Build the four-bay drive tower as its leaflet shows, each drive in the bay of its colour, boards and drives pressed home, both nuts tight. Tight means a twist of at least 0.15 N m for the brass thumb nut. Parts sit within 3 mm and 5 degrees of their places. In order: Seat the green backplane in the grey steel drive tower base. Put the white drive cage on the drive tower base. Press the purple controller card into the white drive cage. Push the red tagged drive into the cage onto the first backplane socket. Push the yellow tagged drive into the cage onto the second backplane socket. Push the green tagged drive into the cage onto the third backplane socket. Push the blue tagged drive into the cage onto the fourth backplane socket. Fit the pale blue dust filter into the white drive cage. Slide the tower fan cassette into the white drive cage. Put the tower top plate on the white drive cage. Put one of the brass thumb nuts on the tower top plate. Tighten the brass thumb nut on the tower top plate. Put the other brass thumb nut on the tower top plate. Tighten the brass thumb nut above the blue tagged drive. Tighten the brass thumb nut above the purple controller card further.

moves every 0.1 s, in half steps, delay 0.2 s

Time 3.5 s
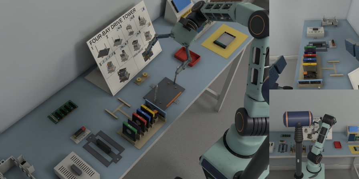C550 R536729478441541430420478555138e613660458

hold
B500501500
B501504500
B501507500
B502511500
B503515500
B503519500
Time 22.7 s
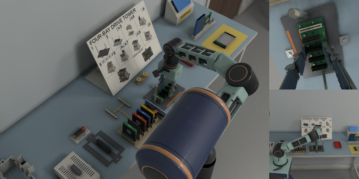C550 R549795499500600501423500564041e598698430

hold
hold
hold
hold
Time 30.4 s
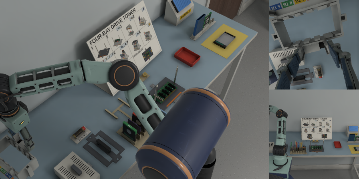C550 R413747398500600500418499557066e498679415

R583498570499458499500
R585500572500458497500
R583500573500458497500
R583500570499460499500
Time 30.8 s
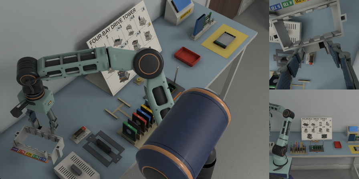C550 R430745413499600500404499529066e516674423

R583500570499458499500
R585500572500458500500
R582500572500458500500
R582500572499458499500
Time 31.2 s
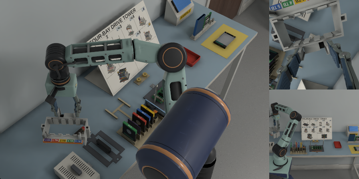C550 R448745429499600500400499497066e535674430

R585500572500458497500
R583500570500458497500
R582500569499458499500
R583500573499458499500
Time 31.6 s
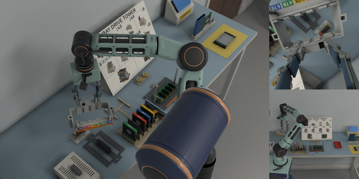C550 R467745445499600500406499466066e553679436

R583500570501458499500
R580500567501460499500
R574500563500464497500
R557500551499470499500
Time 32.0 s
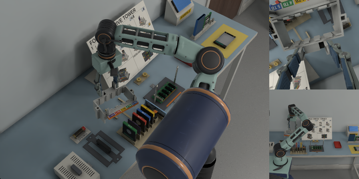C550 R484745460499600500422500438066e568687440

R540500534499478499500
R519498518501490499500
R504498504
hold
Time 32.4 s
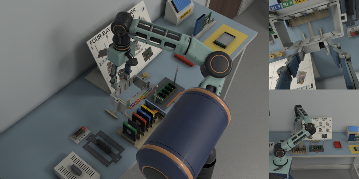C550 R496745470500600500436499424066e577694441

hold
R500500500499500499500
B500497500
B499493500
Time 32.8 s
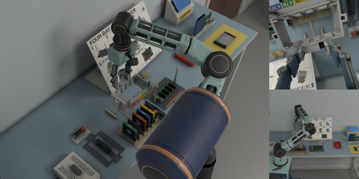C550 R496745470500600501436500423066e577693441

B498488500
B498483500
B498478500
B497474500
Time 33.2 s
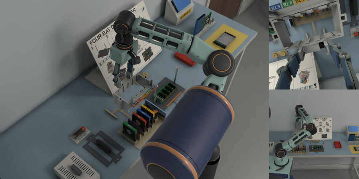C550 R499745472500600500436500423066e579693442

B496471500
B496469500
B496467500
B496464500
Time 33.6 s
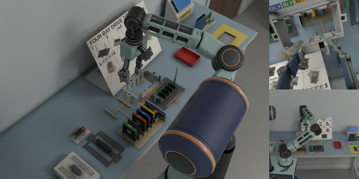C550 R509745479500600500436500423066e588693449

B496463500
B495464500
B495464500
B496465500
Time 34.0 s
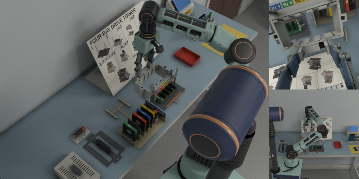C550 R521745489500600500436500423066e601693458

B496466500
B496469500
B497472500
B497475500
